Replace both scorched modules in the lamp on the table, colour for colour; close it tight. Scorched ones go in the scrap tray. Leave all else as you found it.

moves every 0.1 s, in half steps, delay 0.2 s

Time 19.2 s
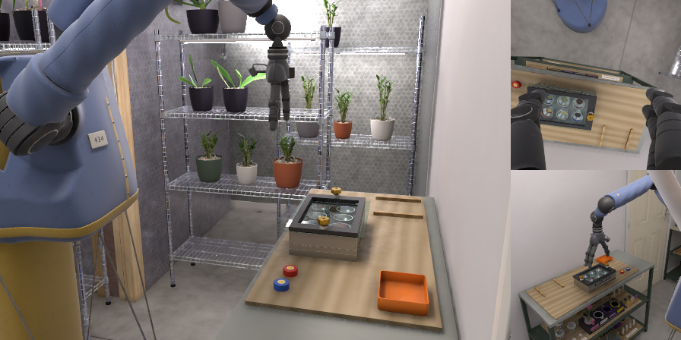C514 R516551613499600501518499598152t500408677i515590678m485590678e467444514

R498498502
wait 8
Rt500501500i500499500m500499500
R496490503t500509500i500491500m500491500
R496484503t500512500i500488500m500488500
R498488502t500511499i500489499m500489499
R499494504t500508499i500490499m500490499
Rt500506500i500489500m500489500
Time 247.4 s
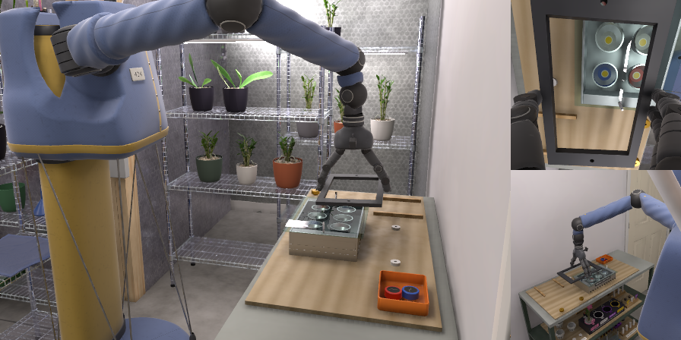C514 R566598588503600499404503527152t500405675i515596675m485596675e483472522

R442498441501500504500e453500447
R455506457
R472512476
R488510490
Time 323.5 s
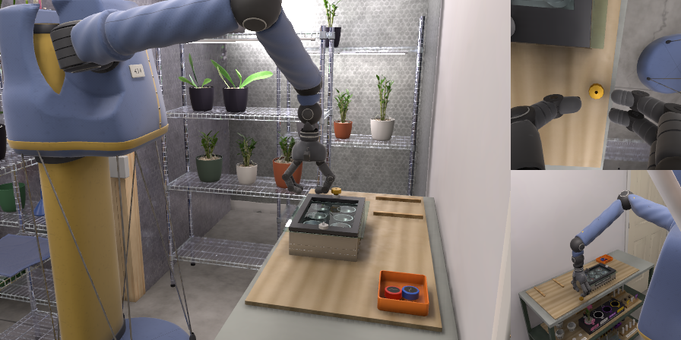C514 R541615631500600500404500527040t500468659i515530660m485530660e499472548

R498544500500500498500
R498542502
R498536502
R496530501e506524507
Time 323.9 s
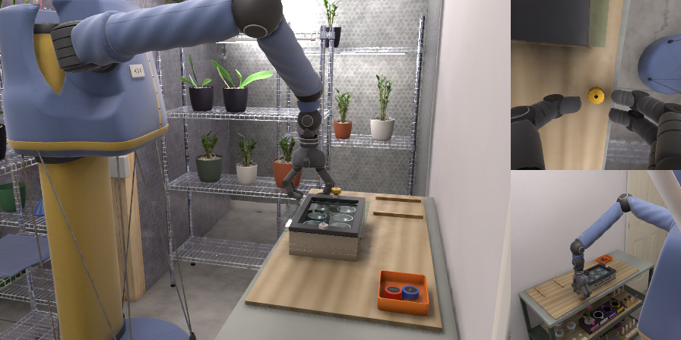C514 R541623631500600500404500527040t500468659i515530660m485530660e501478549

R496518501e503512503
R498504502
hold
hold
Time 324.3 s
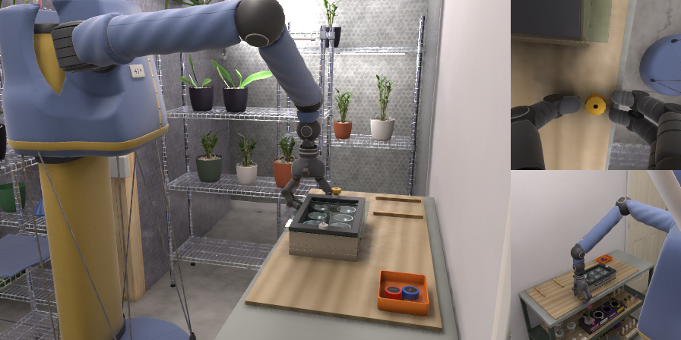C514 R541629631500600500404500527040t500468659i515530660m485530660e501481550

Rt500502500i500498500m500499500
Rt500510500i500490500m500490500
Rt500512500i500488500m500488500
Rt500510500i500488500m500488500
Rt500495500i500495500m500495500
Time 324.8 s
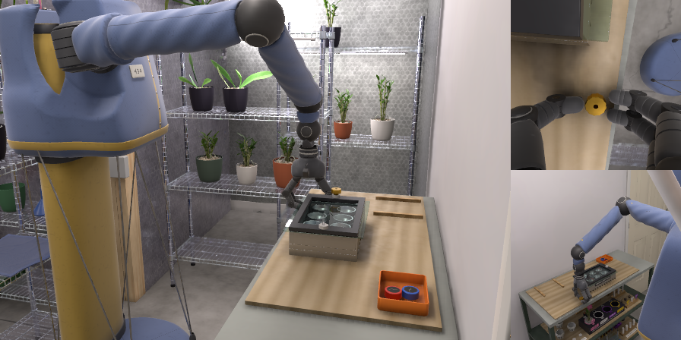C514 R541629631500600500404500527024t500476659i515523660m485523660e501481550

Rt500495499i500499499m500500499
Rt500501497i500498498m500499499
Rt500507496i500495497m500496497
Rt500510496i500492497m500492497
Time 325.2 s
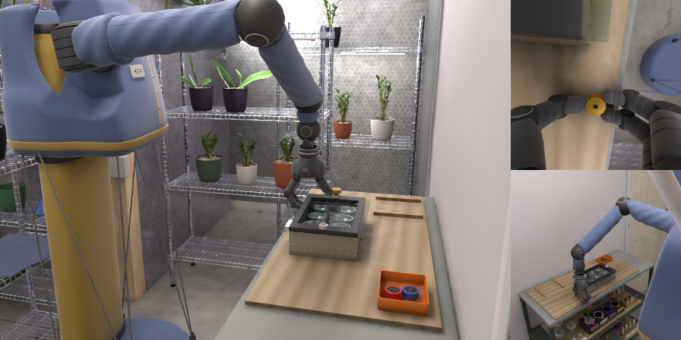C514 R541629631500600500404500527022t500474658i515518660m485518659e501481550

R498484502
R498466502i500492497m500493498
R498440502t500508498i500492497m500493498
R498418500t500508497
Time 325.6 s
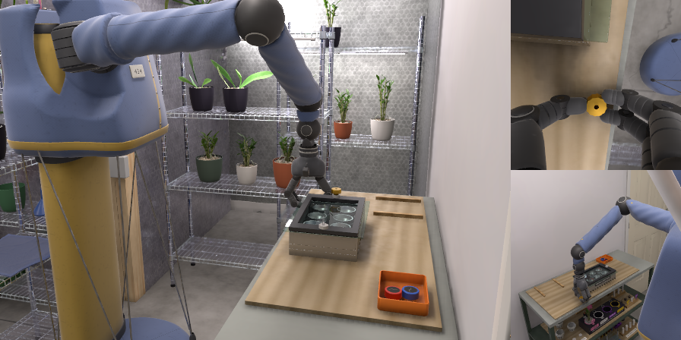C514 R541626631501600500404501527017t500477657i515517659m485516659e501479549

R498404490500492500500e480434482
R497400478500480502500e472424476
R494426448498464502500
R493462415498448500500
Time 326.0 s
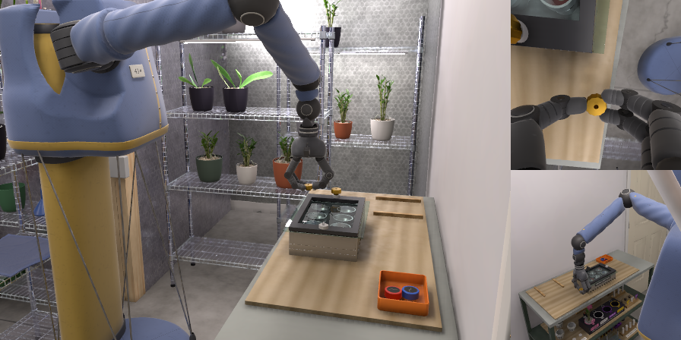C514 R541604627501600500401501516016t500477658i515517660m485516660e496464545

R493486397500438502500
R494496393500432502500e453476439
R492500393498428500500e455474445
R493496395498426500500e453476447
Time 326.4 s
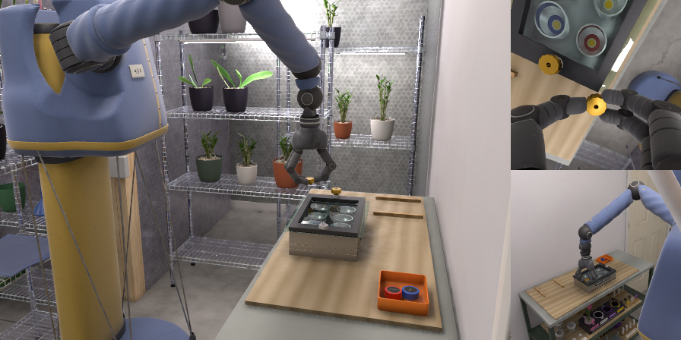C514 R540602607500600501403500475016t500477658i515517660m485516660e486456531

R491496395498426500500e454480451
R492498393500424500500e453480453
R492498393500424500500e453480455
R492498393498424500500e459482464
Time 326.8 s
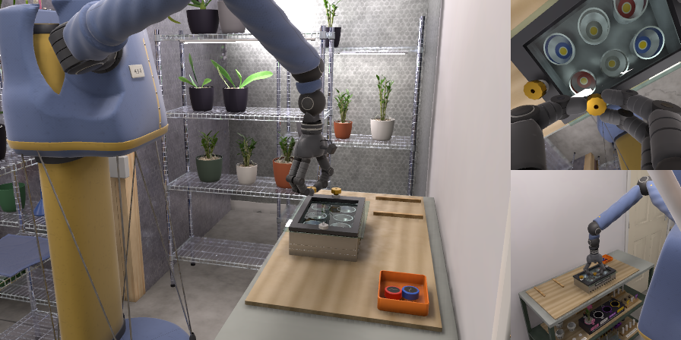C514 R539602583500600501432501427016t500477658i515517660m485516660e475450520

R493498395498426500500e460484466
R492498393498430500500e460486468
R493496397498434500500e457510454
R492498401498440500500e451542435
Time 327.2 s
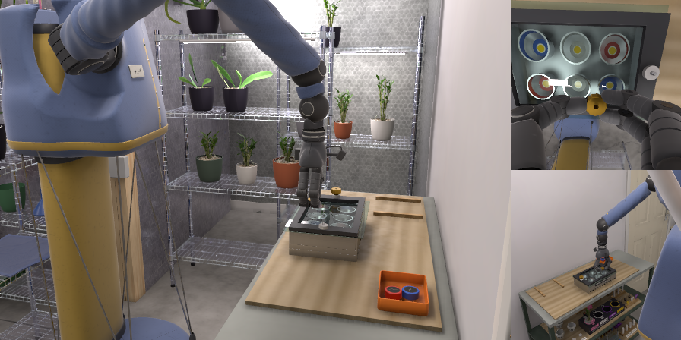C514 R537602555500600500488500401016t500477658i515517660m485516660e465446512

R494502417500452500500e455556436
R494506444500466500500e469548456
R498504472498482500500e487532478
R499500494
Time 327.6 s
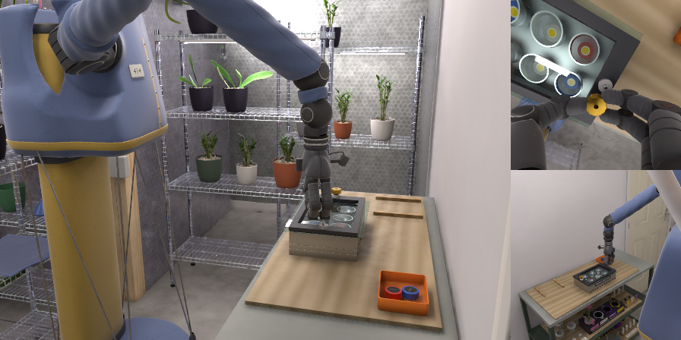C514 R536603540500600501519501402016t500477658i515517660m485516660e455454499

hold
hold
R509496504e508514500
R522496505e515522503
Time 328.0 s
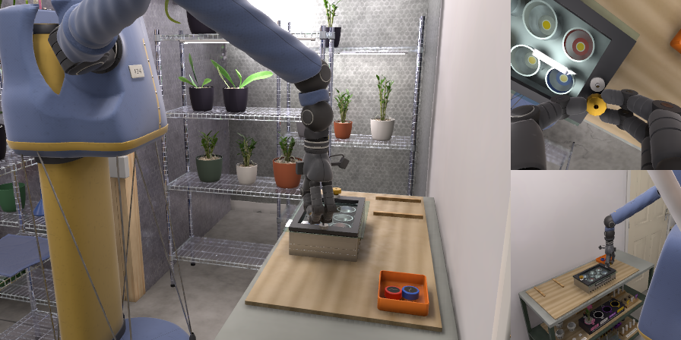C514 R536604539500600500521500402016t500477658i515517660m485516660e454456498

R524498505e517526504
R520500506e513526501
R512502506e507528496
R503504503498498498500e503528493
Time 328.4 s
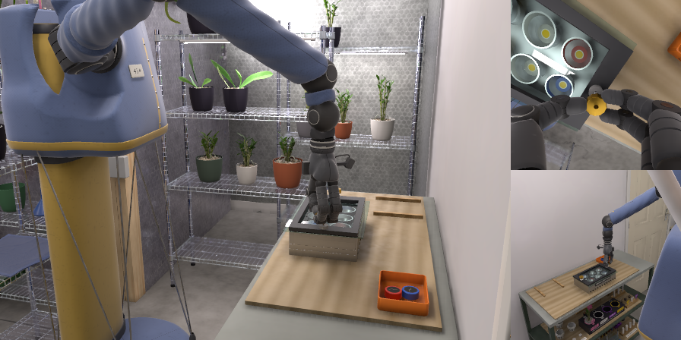C514 R541604539500600501521501402016t500477658i515517660m485516660e457460499

R498506502e500530492
R497506503e500528492
R498502502
hold
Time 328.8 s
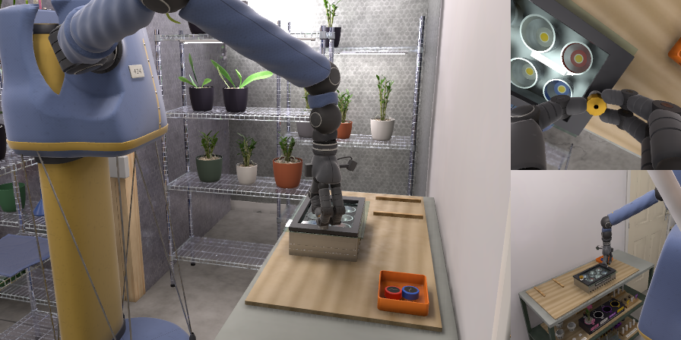C514 R542606540500600500522500402016t500477658i515517660m485516660e456465497

hold
R498498502500542500500
R498498502502582500500
R498498502502596500500
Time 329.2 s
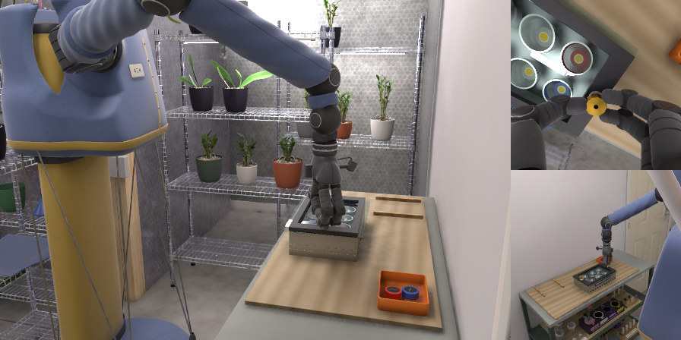C514 R542606540500600499510499400016t500477658i515516660m485516659e456466496

R498498502500596500500e498530492
R498498502498596498500
R498498502500594498500
R497498503500596500500e496526493
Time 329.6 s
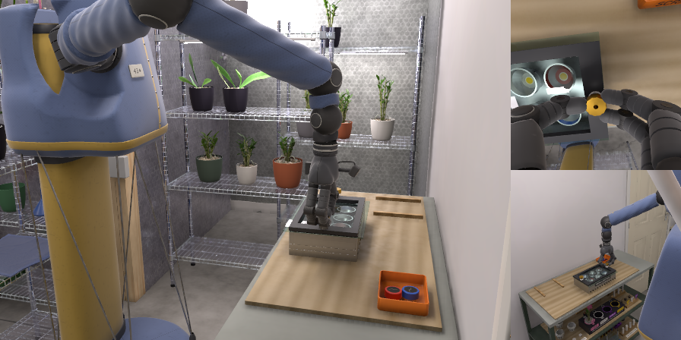C514 R542606540500600500441500420016t500477658i515516660m485516659e455472494

R498498502500596500500
R498498502500594500500
R498498502500596498500e499522496
R498498502500596498500
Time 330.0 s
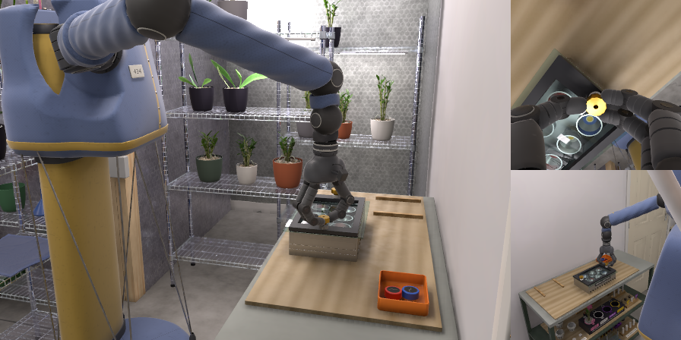C514 R542606540500600500402500479016t500477658i515516660m485516659e454478492

R498498502500596500500
R498498502500596500500
R498498502500596500500e497522495
R498498502500594498500
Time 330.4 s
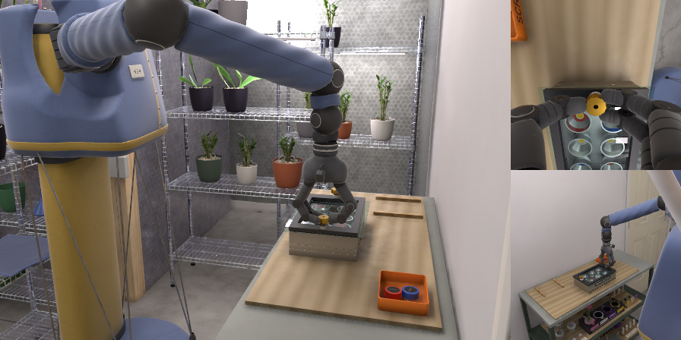C514 R542606540500600500414500551016t500477658i515516660m485516659e453482491

R498498502500594500500
R498498502500596500500e500522498
R498498502500596500500
R498498502500596498500
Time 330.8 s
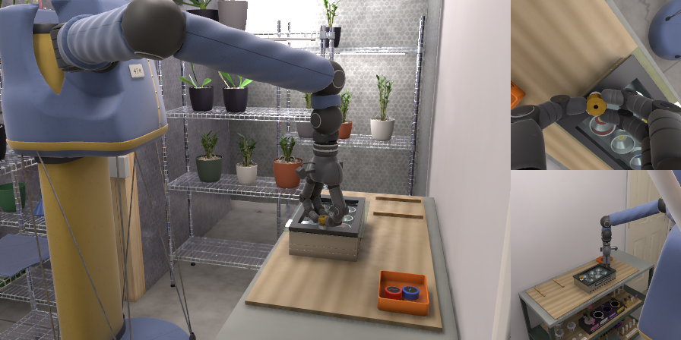C514 R542606540500600500470499595016t500477658i515516660m485516659e452486490

R498498500500594498500e498520498
R498498500500596500500
R498498502500596500500
R498498502500594500500
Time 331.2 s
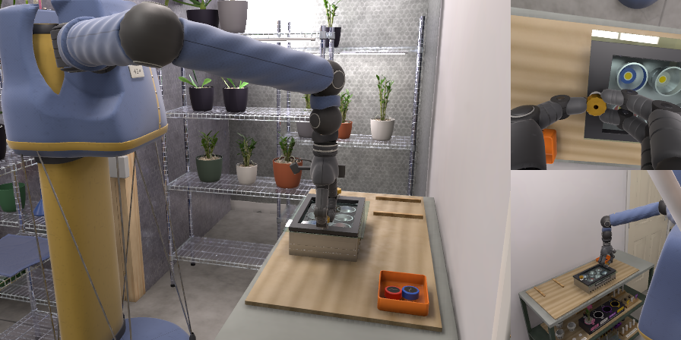C514 R542606540500600500550499587016t500477658i515516660m485516659e451490489

R498498502500594500500
R498498502500596500500
R497498503500596500500
R498498502500596500500e502506500
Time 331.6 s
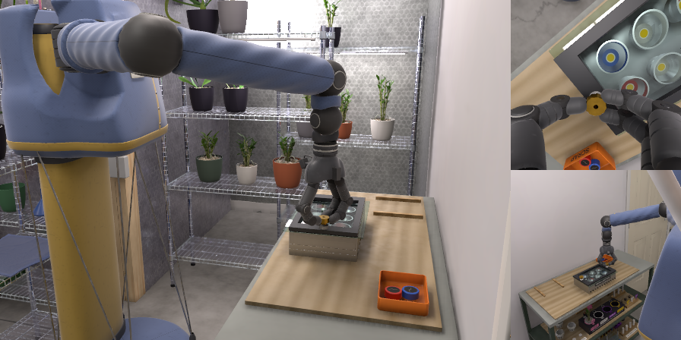C514 R542606540500600500591500540016t500477658i515516660m485516659e450495488

R498498500500596500500
R497496503498578500500
R498496502498538500500
R498498502500510500500
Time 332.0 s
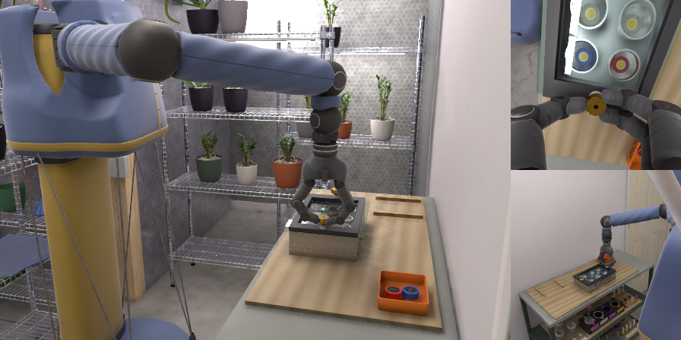C514 R542606540500600500597500474016t500477658i515516660m485516660e450497488

hold
hold
R497498503500498500500t500504498i500496498m500496498
R497498503500496500500t500501500i500499500m500499500e504482501
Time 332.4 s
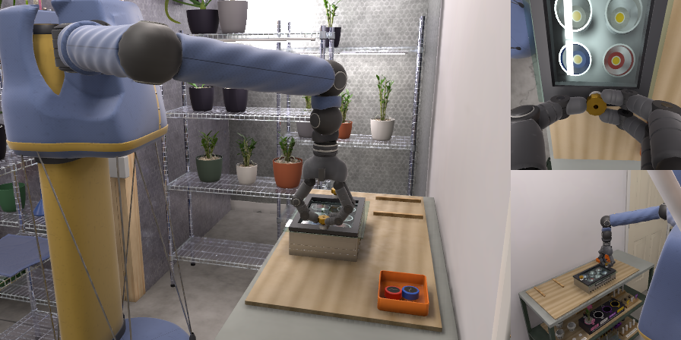C514 R542606540500600500595500470016t500477658i515516660m485516660e450497488

R497498503500494500500t500499500i500501500m500501500
R497496503500492500500t500497500i500502500m500503500
R498498502500476500500t500496500i500503500m500504500
R498498502500454500500t500493500i500508500m500509500
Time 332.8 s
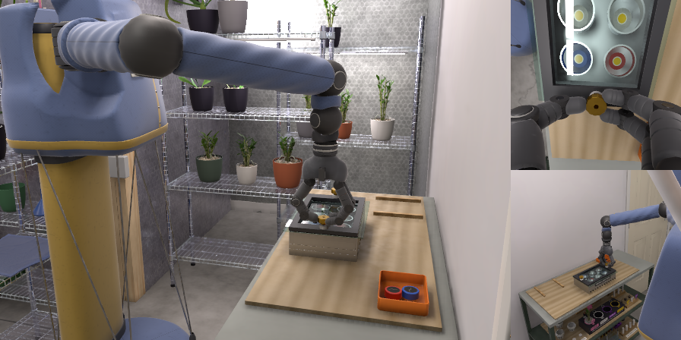C514 R542606540500600500596500473020t500475658i515519660m485518660e450494489

R498496502500432500500t500497500i500509500m500510500
R499494504500414500500m500506500e502486500
R499496504500406500500t500501500i500502500
R498496502500406500500e502484502
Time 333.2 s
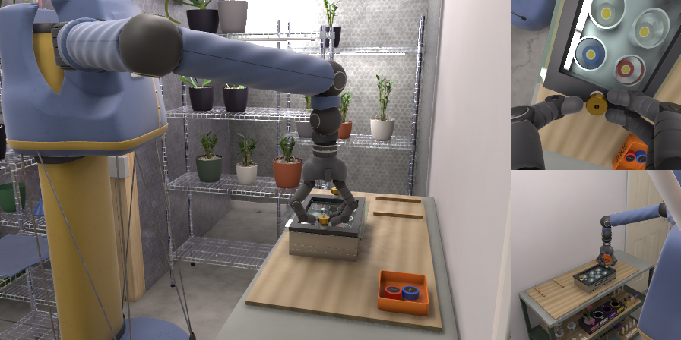C514 R542606539500600500598500522034t500471658i515527660m485527660e450492489

R498496500500406500500
R498496500500406500500
R498496502500406500500e508486506
R500496502500406500500
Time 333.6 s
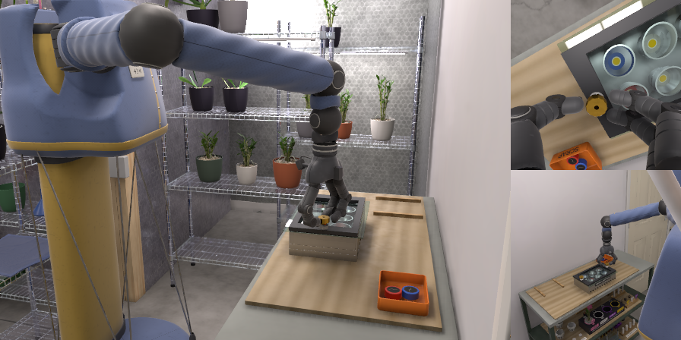C514 R542606539500600501551500586033t500471658i515527660m485527660e451489489

R500498502500406500500
R498498502500404500500e505484505
R498496502500404500500
R498494502500406500500
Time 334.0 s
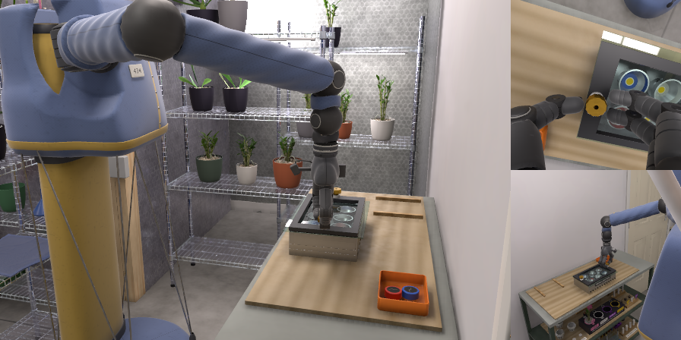C514 R542607539500600501490499599033t500471658i515527660m485527660e452485490

R498496502498406500500e508484506
R498498502498406500500
R501496504500406500500e508480508
R498496502500404500500
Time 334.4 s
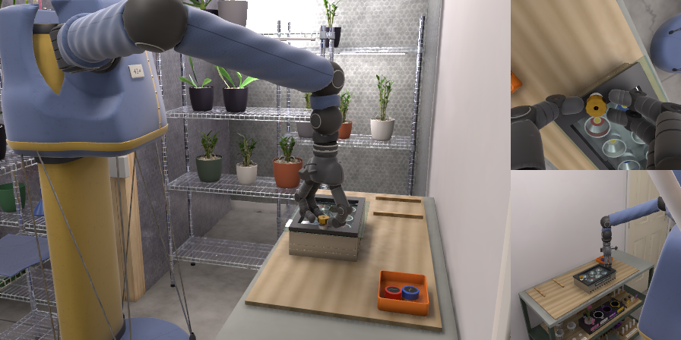C514 R542606539500600500427500568033t500471658i515527660m485527660e453481491

R497496503500406500500
R498496502500406500500e508482508
R498498502500406500500
R499496504500406500500
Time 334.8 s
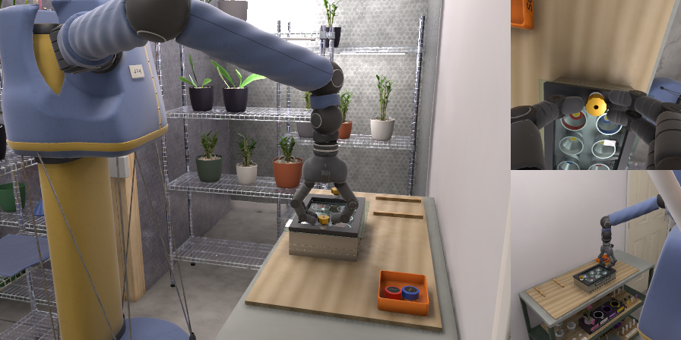C514 R542606539500600500400500502033t500471658i515527660m485527660e454476493

R497496505500406500500e508484508
R498496502500404500500
R498496502500406500500e509476512
R498498502500406500500
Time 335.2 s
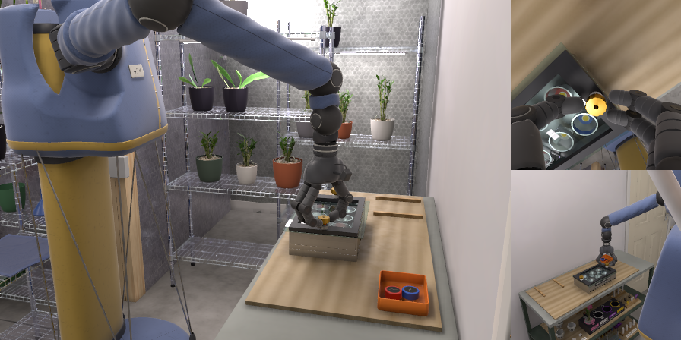C514 R542606540500600500425500434033t500471658i515527660m485527660e455471495

R498496502500402500500
R498496502500402500500
R497496503500402500500e512474516
R498496502500428500500
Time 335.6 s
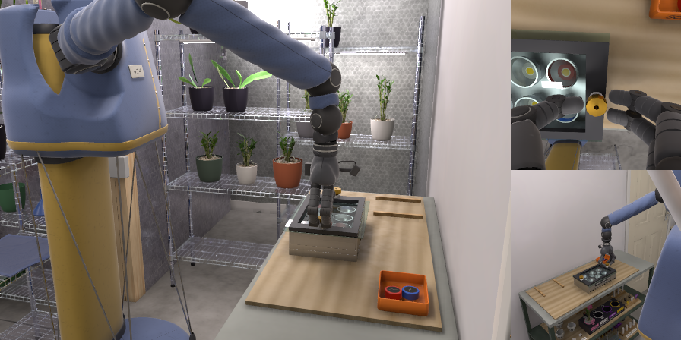C514 R542606540500600500489500401033t500471658i515527660m485527660e457465497

R498496502500468500500
R498496502500492500500
R498496502
Rt500502500i500499500m500499500
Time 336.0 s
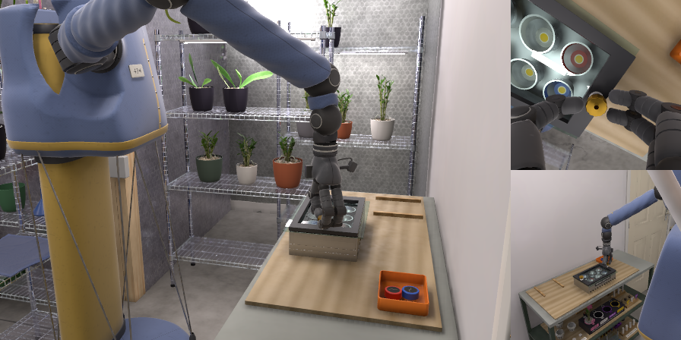C514 R542606540500600500522500402033t500471658i515527660m485527660e457462499

Rt500510500i500491500m500491500
R498496502t500512500i500488500m500488500
Rt500499500i500500499m500501500
Rt500499498i500502499m500503499
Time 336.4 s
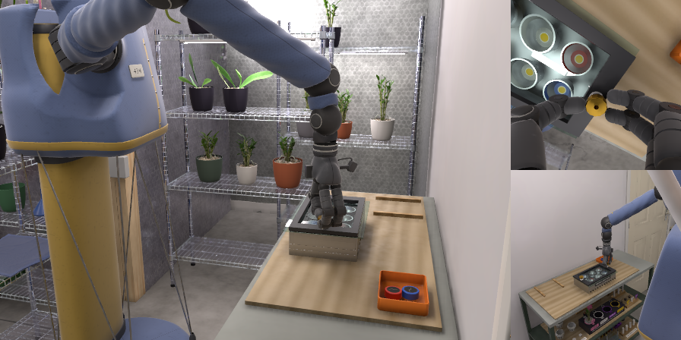C514 R542606540500600500522500402020t500478660i515520661m485520660e458462499

Rt500503496i500499497m500500497
Rt500507496i500495497m500495497
R498496502500526500500i500496498
R498496502500566500500t500509497i500495499m500495499
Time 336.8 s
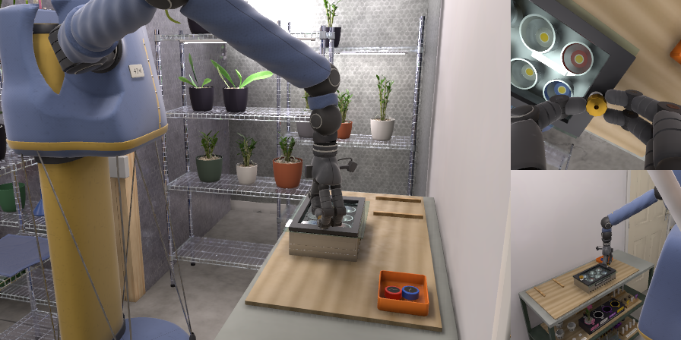C514 R542606540500600500520500402020t500477657i515520658m485520658e458462499

R500496500500590500500i500495499
R500496500500596498500i500494499
R498496500500596498500i500494498m500495499e496526491
R498496500500596500500t500509496i500494498
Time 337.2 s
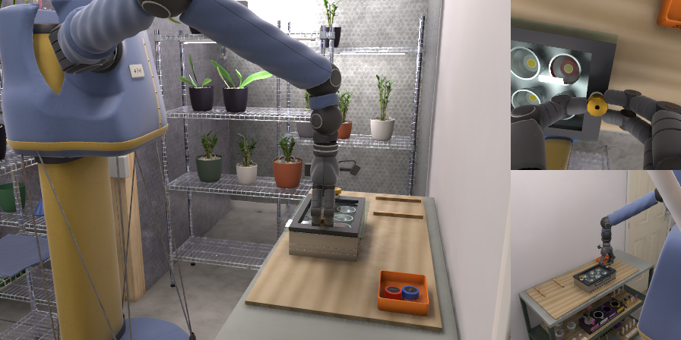C514 R542606540500600500463500407019t500478658i515520659m485519658e456468496

R498496500500596500500
R496496501500596500500
R496496501500594500500e499526494
R496496501500596500500
